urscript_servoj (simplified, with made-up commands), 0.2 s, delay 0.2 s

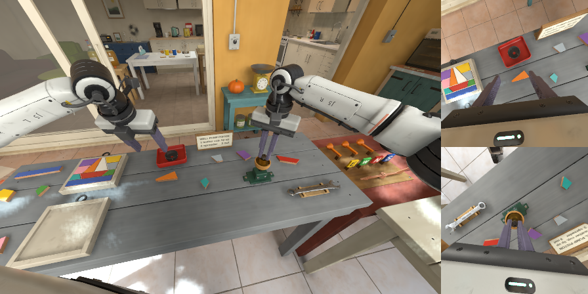R joints 91 10 -84 63 -92 96 -110, 556 -52 130, 0 0 -100, 31 95 0, 16. L joints 75 69 -61 120 -105 96 60, 461 333 168, 33 8 -94, 22 -98 -1, 80. Torso joints 388. Base. Head 13 42. Camera 151 19 505, 73 17 -67, 23 -97 0
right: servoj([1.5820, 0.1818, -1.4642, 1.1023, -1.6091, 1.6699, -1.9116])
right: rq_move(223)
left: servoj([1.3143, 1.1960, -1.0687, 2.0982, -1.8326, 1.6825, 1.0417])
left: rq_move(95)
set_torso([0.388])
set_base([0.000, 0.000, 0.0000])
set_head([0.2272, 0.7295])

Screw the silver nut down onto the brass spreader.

right: servoj([1.5792, 0.1768, -1.4597, 1.0974, -1.6163, 1.6738, -1.0553])
right: rq_move(233)
left: servoj([1.3136, 1.1962, -1.0690, 2.0965, -1.8329, 1.6813, 1.0402])
set_base([0.000, 0.000, 0.0002])
